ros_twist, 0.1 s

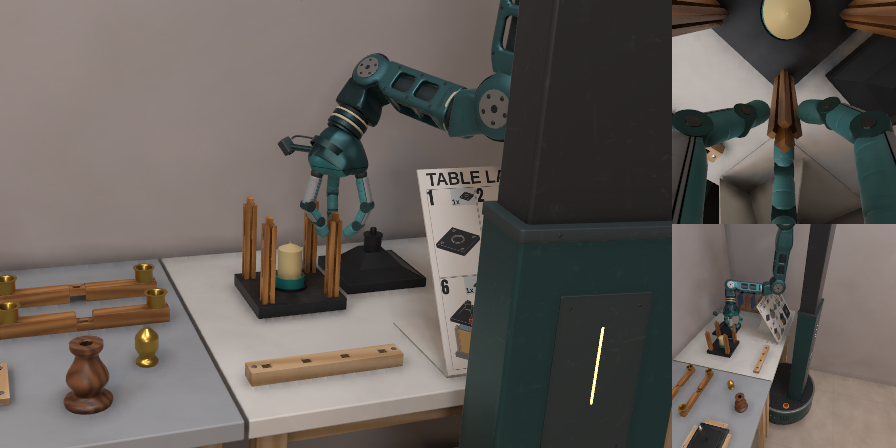R 303 203 902, 0 0 -100, 39 -92 0, 28, tips 0 -22 152, 19 11 153, -20 12 152. Base. Camera -1012 539 1350, 92 -24 -31, -23 -97 5

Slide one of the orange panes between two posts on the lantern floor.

twist: {linear: {x: 0.000, y: 0.000, z: 0.000}, angular: {x: 0.00, y: 0.00, z: 0.00}}
gripper: {position: 0.031}
thumb: {thumb_x: 0.000, thumb_y: 0.000, thumb_z: 0.000}
index: {index_x: 0.000, index_y: 0.000, index_z: 0.000}
middle: {middle_x: 0.000, middle_y: 0.000, middle_z: 0.000}
cmd_vel: {linear: {x: 0.000, y: 0.000}, angular: {z: 0.00}}
